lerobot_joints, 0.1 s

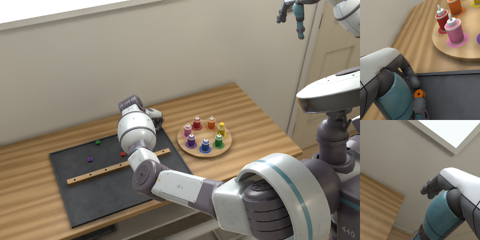R joints 103 63 -46 106 -112 99 -140, 695 -401 531, 0 0 -100, 99 -14 0, 119, tips 21 -14 152, 30 130 154, 6 130 155. L joints 77 16 -44 47 71 -65 -52, 919 106 12, -1 1 -100, -47 88 1, 11, tips 24 -36 133, 26 -81 135, 9 -54 93. Torso joints 494. Camera -356 694 1272, 66 -38 -64, -49 -87 1
{"right_j1.pos": 102.8, "right_j2.pos": 63.1, "right_j3.pos": -46.5, "right_j4.pos": 106.1, "right_j5.pos": -111.6, "right_j6.pos": 99.3, "right_j7.pos": -139.7, "right_grip.pos": 100, "right_thumb_x.pos": 21.3, "right_thumb_y.pos": -13.6, "right_thumb_z.pos": 151.9, "right_index_x.pos": 29.9, "right_index_y.pos": 129.6, "right_index_z.pos": 153.6, "right_middle_x.pos": 5.8, "right_middle_y.pos": 130.3, "right_middle_z.pos": 154.5, "left_j1.pos": 77.3, "left_j2.pos": 16.3, "left_j3.pos": -43.8, "left_j4.pos": 46.8, "left_j5.pos": 71.2, "left_j6.pos": -65.0, "left_j7.pos": -51.5, "left_grip.pos": 9, "left_thumb_x.pos": 23.6, "left_thumb_y.pos": -35.8, "left_thumb_z.pos": 133.3, "left_index_x.pos": 25.9, "left_index_y.pos": -80.6, "left_index_z.pos": 135.0, "left_middle_x.pos": 8.8, "left_middle_y.pos": -54.2, "left_middle_z.pos": 92.9, "t1.pos": 494.2}

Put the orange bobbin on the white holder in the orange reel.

{"right_j1.pos": 102.8, "right_j2.pos": 63.1, "right_j3.pos": -46.5, "right_j4.pos": 106.1, "right_j5.pos": -111.6, "right_j6.pos": 99.3, "right_j7.pos": -139.7, "right_grip.pos": 100, "right_thumb_x.pos": 21.2, "right_thumb_y.pos": -13.5, "right_thumb_z.pos": 151.9, "right_index_x.pos": 30.0, "right_index_y.pos": 129.5, "right_index_z.pos": 153.6, "right_middle_x.pos": 5.7, "right_middle_y.pos": 130.2, "right_middle_z.pos": 154.5, "left_j1.pos": 77.3, "left_j2.pos": 16.2, "left_j3.pos": -43.8, "left_j4.pos": 46.8, "left_j5.pos": 71.1, "left_j6.pos": -64.9, "left_j7.pos": -51.6, "left_grip.pos": 7, "left_thumb_x.pos": 24.1, "left_thumb_y.pos": -38.8, "left_thumb_z.pos": 133.3, "left_index_x.pos": 26.4, "left_index_y.pos": -77.6, "left_index_z.pos": 134.9, "left_middle_x.pos": 8.0, "left_middle_y.pos": -54.3, "left_middle_z.pos": 92.7, "t1.pos": 494.3}
